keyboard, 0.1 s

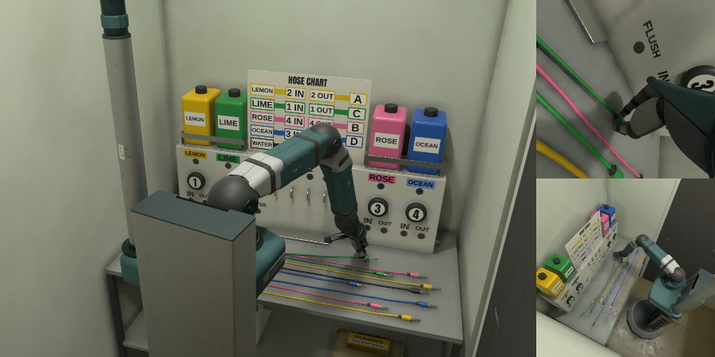R 345 1044 1484, 36 93 -10, 26 0 97, 5, tips 15 31 125, 16 57 126, 6 45 63. Base. Camera 1072, 0 45 89, 100 -1 0

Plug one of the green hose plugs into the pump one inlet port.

> d5 f4 s2 x5
